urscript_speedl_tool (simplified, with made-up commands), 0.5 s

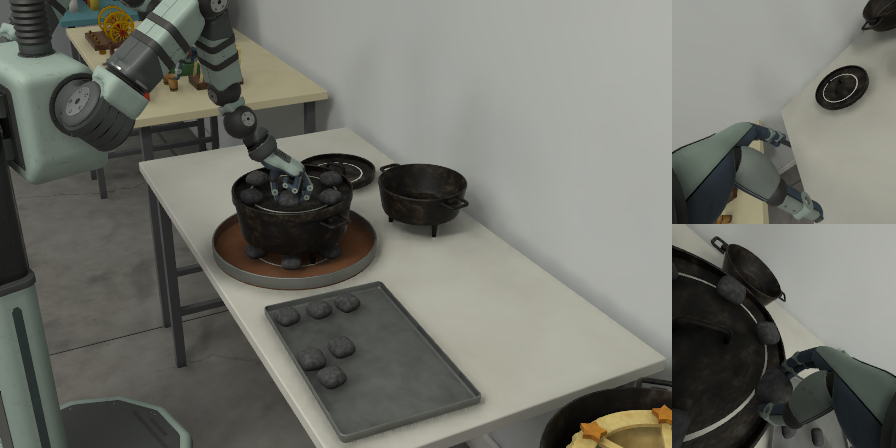R -100 747 1564, 0 100 -1, 100 0 -2, 40, tips 13 13 104, 20 65 105, 6 65 105, -8 36 47. L -383 625 2081, 0 100 1, -77 1 -64, 81, tips 12 10 103, 20 -88 105, 5 -90 106, -9 -34 55. Base. Camera 1675, 0 46 89, 100 0 0

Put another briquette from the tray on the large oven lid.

right: speedl(in_tool([0.006, 0.000, 0.035, 0.01, 0.00, -0.02]), a=5)
right: rq_move(175)
right: set_thumb([0.000, 0.000, 0.000])
right: set_index([0.000, 0.000, 0.000])
right: set_middle([0.000, 0.000, 0.000])
right: set_ring([0.000, 0.000, 0.000])
left: speedl(in_tool([0.000, 0.000, 0.000, 0.00, 0.00, 0.00]), a=5)
left: rq_move(0)
left: set_thumb([0.000, 0.000, 0.000])
left: set_index([0.000, 0.000, 0.000])
left: set_middle([0.000, 0.000, 0.000])
left: set_ring([0.000, 0.000, 0.000])
set_base([0.000, 0.000, 0.000])
